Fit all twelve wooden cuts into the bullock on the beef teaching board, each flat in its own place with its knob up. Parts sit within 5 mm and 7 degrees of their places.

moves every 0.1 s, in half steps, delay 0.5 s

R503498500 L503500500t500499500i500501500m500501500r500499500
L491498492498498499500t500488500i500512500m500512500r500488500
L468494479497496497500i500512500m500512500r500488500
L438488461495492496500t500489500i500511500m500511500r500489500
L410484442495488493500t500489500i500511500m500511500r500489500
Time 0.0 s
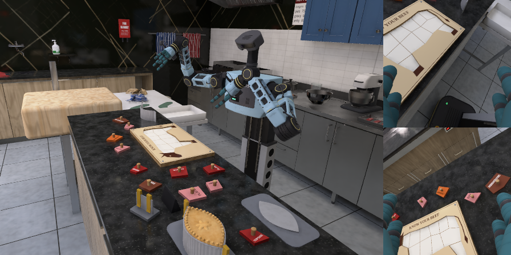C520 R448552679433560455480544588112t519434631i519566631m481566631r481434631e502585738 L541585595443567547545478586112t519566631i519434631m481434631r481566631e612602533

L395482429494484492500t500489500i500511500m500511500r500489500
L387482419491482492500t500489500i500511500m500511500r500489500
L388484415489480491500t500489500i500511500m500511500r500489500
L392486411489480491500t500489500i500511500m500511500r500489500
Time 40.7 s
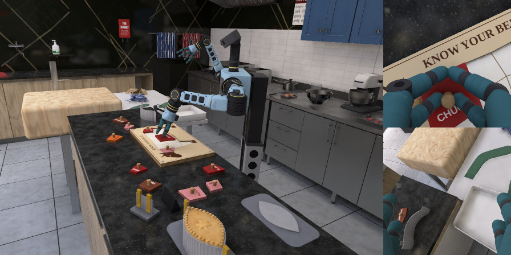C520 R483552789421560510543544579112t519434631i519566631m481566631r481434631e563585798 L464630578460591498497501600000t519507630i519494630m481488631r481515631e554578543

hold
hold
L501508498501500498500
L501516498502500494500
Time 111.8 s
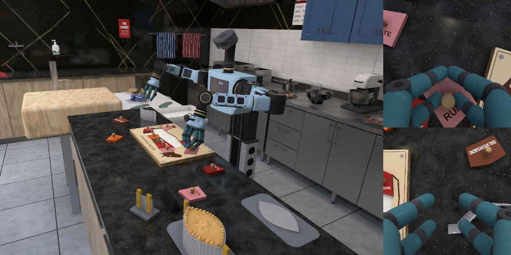C520 R431608682463591479450500587027t519478631i519522631m481522631r481478631e482575762 L501622525470591470430500571000t519506630i519494630m481488631r481514631e595574538

L424498617502532501500e402484515
L424498617502532501500
L424498617500534500500i500503498
L425498618502534501500
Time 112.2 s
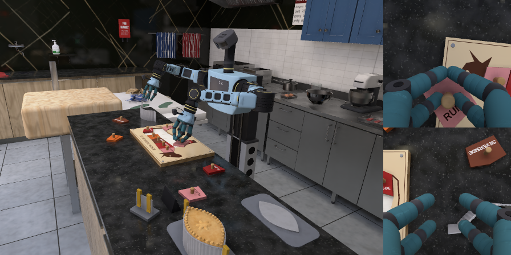C520 R430608682463591479450500587027t519478631i519522631m481522631r481478631e482575762 L489622543466591476443500582000t519507630i519494630m481488631r481514631e582572537

L425500618502534501500i500503499
L427498617502534501500
L425498615502534501500
L424498617502534501500
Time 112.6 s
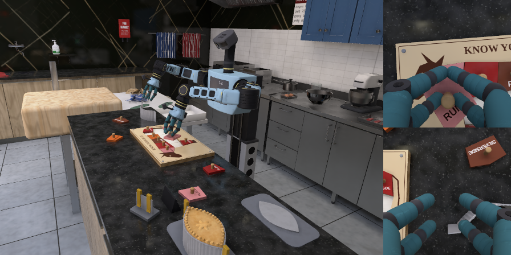C520 R430608682463591479450500587027t519478631i519522631m481522631r481478631e482575762 L476622563462591483459500591000t519507630i519494630m481488631r481514631e566570539

L424500617502534501500
L427504617500532503500
L428512615500532503500
L430524609500532503500
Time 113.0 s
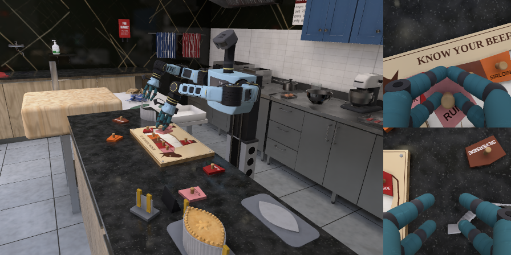C520 R430608682463591479450500587027t519478631i519522631m481522631r481478631e482575762 L462622586460591492481500598000t519506630i519493630m481488631r481514631e549569546

L442542590500530503500
L460558566500526503500
L478560537
L492552515503508503500
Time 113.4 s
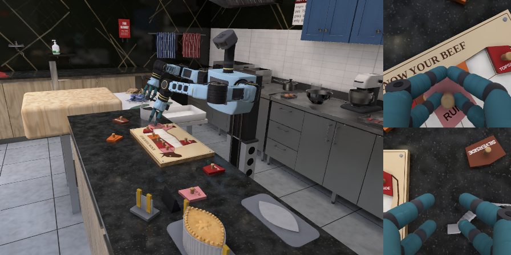C520 R430608682463591479450500587027t519478631i519522631m481522631r481478631e482575762 L449622606460592500500500600000t519506630i519493630m481488631r481514631e534570557

L499532502
L503516497
hold
hold
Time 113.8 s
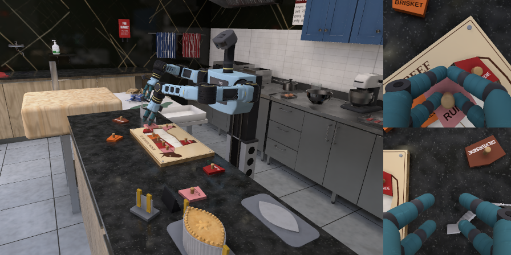C520 R430608682464591479450500587027t519478631i519522631m481522631r481478631e482575762 L439630622460592507517500599000t519506630i519493630m481488631r481514631e523574570

hold
hold
hold
hold
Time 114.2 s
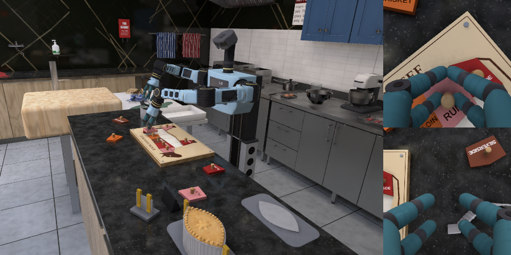C520 R430608682463591479450500587027t519478631i519522631m481522631r481478631e482575762 L439635623460591509519499598000t519506630i519493630m481488631r481514631e522578572

L504498498
hold
L504496498
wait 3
L503508500498500499500
L503518500495500496500
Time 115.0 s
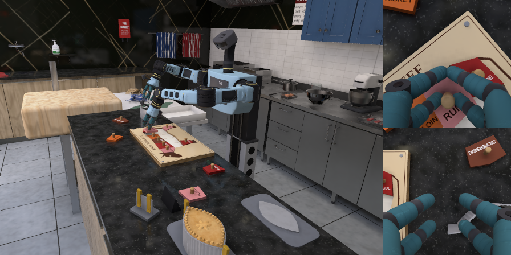C520 R430608682464591479450500587027t519478631i519522631m481522631r481478631e482575762 L439636622460591509519499598000t519506630i519493630m481488631r481514631e522578572

L503522500
L501520498
L504516498
L504514498
L503510497
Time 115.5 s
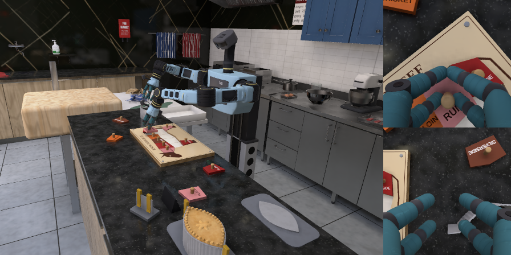C520 R430608682464591479450500587027t519478631i519522631m481522631r481478631e482575762 L439635622460591509519499598000t519506630i519493630m481488631r481514631e522578572

L500508497
hold
L501504498
hold
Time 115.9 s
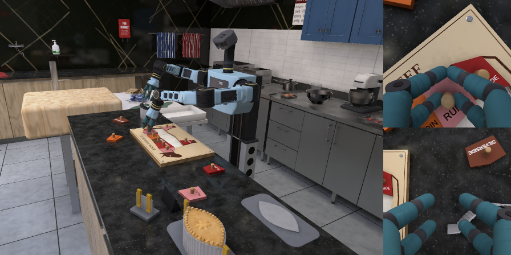C520 R430608682464591479450500587027t519478631i519522631m481522631r481478631e482575762 L438639622461592507519501598000t519506630i519493630m481488631r481514631e521579573

hold
hold
Lt500499500i500502499m500505498r500495499
Lt500505500i500496500m500500499r500499499
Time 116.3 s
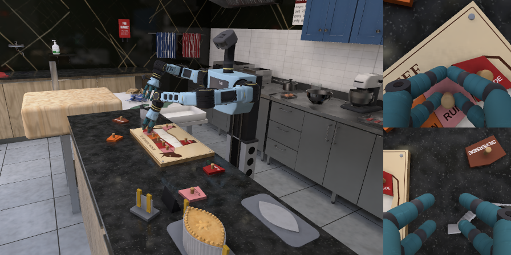C520 R430608682464591479450500587027t519478631i519522631m481522631r481478631e482575762 L438641622461592507519500598000t519506630i519493630m481488631r481514631e521580574

Lt500512501i500489501m500494500r500504500
Lt500513501i500487501m500492500r500505500
Lm500492500r500505500
Lm500495500
Lm500498500r500501500
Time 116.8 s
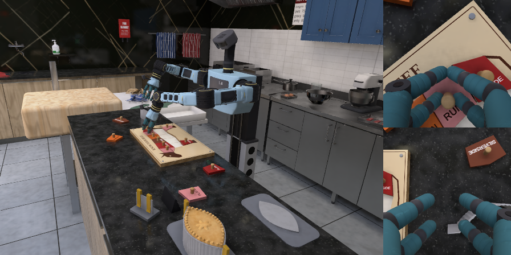C520 R430608682463591479450500587027t519478631i519522631m481522631r481478631e482575762 L438641622461592507519501598000t519507631i519493630m481488631r481515631e521581574

hold
hold
hold
R490504499500508500500 L503474500t500501500i500498500m500498500r500502500
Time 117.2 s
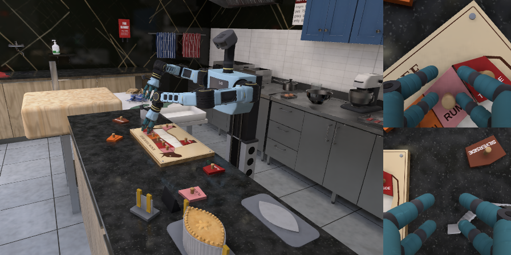C520 R430608682464591479450500587027t519478631i519522631m481522631r481478631e482575762 L438642622461592507519501598023t519520632i519481631m481481631r481519631e521581574

R477508501500518500500 L505446497
R459514504500530500500 L517416483500494503500m500499500
R448518505500540500500 L535402464502486501500e527442460
R441520507502544501500 L557410438500480500500e542446441
R438522507502546501500 L574428419500476500500e560454425
R438520507500546503500 L586448405500476500500
R438522507500548503500 L593464401500476500500
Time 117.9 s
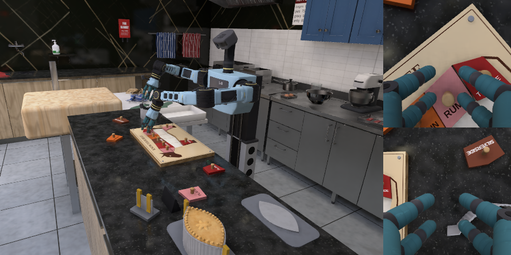C520 R428608682463591480454501589027t519478631i519522631m481522631r481478631e481575761 L438638622461592507519501598026t519521632i519479632m481479631r481521631e521579573

R437520508500548503500 L595472398501476498500
R437522508502548501500 L595478398501476498500
R438522507502546501500 L595480398501476498500
R438522507502546501500 L595482398498476499500
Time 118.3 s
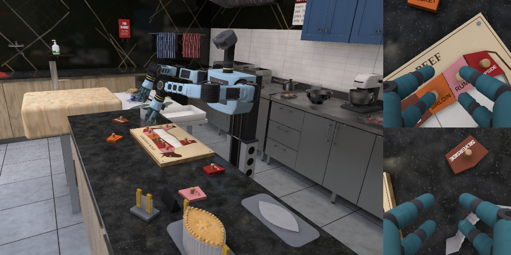C520 R418612684460591490476501597027t519478631i519522631m481522631r481478631e476576756 L445623614459591503509501600027t519521632i519478632m481478631r481522631e528570564

R438522507500546503500 L597482396498476499500
R440524508500548503500 L597482396498474499500
R440526508500548503500 L597482396501474498500
R440528508502548501500 L595482398501476498500e616502480
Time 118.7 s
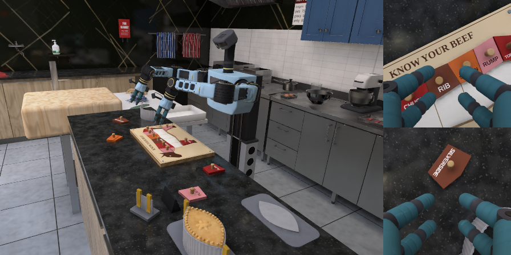C520 R407616686459591501504501600027t519478631i519522631m481522631r481478631e470577750 L460618596458591498495500600027t519521632i519478632m481478631r481522631e543567549

R441532507500546503500 L595482398500476500500
R444536506502546504500 L595482398498476499500
R452542506502542504500 L597482399498476499500
R463544505502536501500 L596482400500476497500
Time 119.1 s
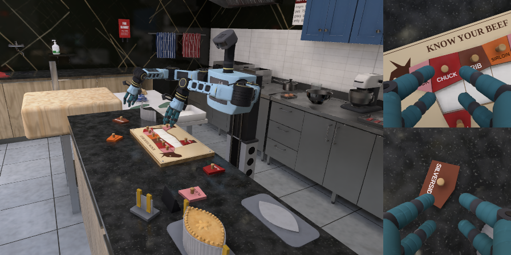C520 R396620687461591512530500595027t519478631i519522631m481522631r481478631e464578741 L476615579458591492482500598027t519521632i519478632m481478631r481522631e562568540

R478542504500528503500 L589482408500478500500
R489534504500520503500 L578484417500480500500
R497522503500512503500 L561488437498484499500
L545492455498488499500
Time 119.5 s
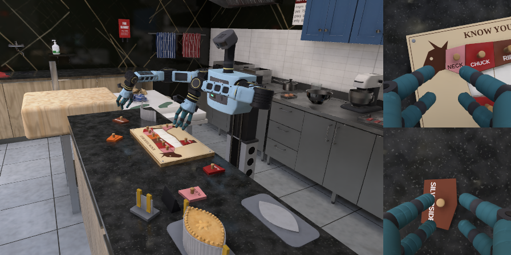C520 R386626689466591523555500583027t519478631i519522631m481522631r481478631e460579731 L491612561459590487468500595027t519521632i519478632m481478631r481522631e583569537

L525494474498492499500
L513498488
hold
hold
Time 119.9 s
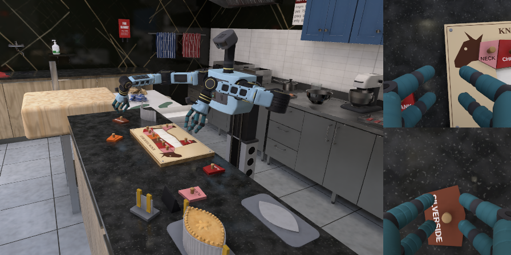C520 R381632690470591529569500572027t519478631i519522631m481522631r481478631e457582722 L504609546461590482458499591027t519521632i519478632m481478631r481522631e601573539

R502498501
hold
hold
hold
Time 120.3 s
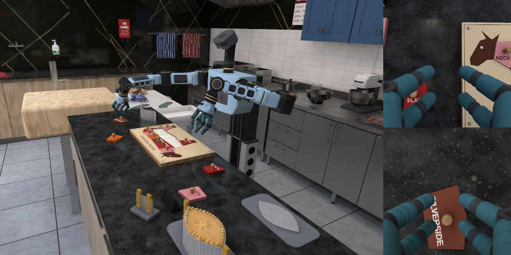C520 R381634690470591530572500570027t519478631i519522631m481522631r481478631e457582721 L511608538462590479452500587027t519521632i519478632m481478631r481522631e606574541

R502498501 L499498504
hold
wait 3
R503520503
R502540504t500501500i500499500r500501500
